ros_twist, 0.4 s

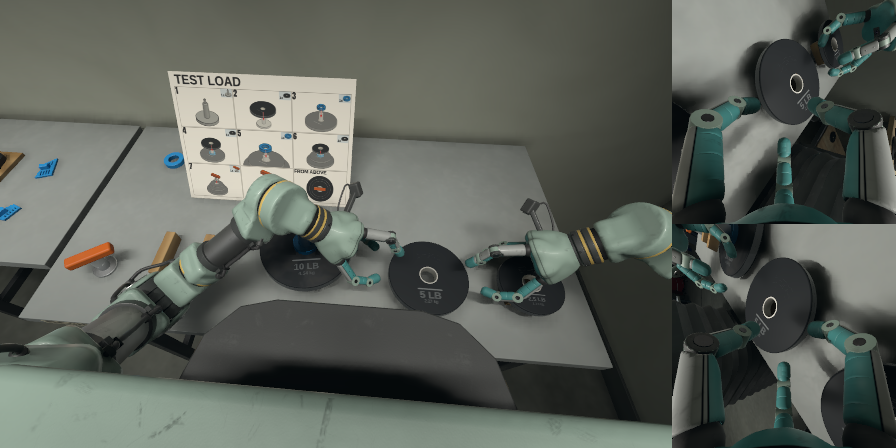R 365 -258 93, 0 75 -66, 0 -66 -75, 62, tips 0 -39 146, 33 19 147, -34 19 147. L 368 -61 109, 1 -75 -66, 1 -66 75, 62, tips 0 39 147, 34 -19 147, -33 -19 147. Base. Head 5 56. Camera 95 4 625, 55 5 -83, 8 -100 0

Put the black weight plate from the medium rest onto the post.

right_twist: {linear: {x: 0.000, y: 0.000, z: 0.000}, angular: {x: 0.00, y: 0.00, z: 0.00}}
right_gripper: {position: 0.062}
right_thumb: {thumb_x: 0.000, thumb_y: 0.000, thumb_z: 0.000}
right_index: {index_x: 0.000, index_y: 0.000, index_z: 0.000}
right_middle: {middle_x: 0.000, middle_y: 0.000, middle_z: 0.000}
left_twist: {linear: {x: -0.003, y: -0.025, z: -0.020}, angular: {x: 0.01, y: 0.01, z: -0.03}}
left_gripper: {position: 0.061}
left_thumb: {thumb_x: 0.000, thumb_y: 0.000, thumb_z: 0.000}
left_index: {index_x: 0.000, index_y: 0.000, index_z: 0.000}
left_middle: {middle_x: 0.000, middle_y: 0.000, middle_z: 0.000}
cmd_vel: {linear: {x: 0.000, y: 0.000}, angular: {z: 0.000}}
head: {pan: 0.00, tilt: 0.00}
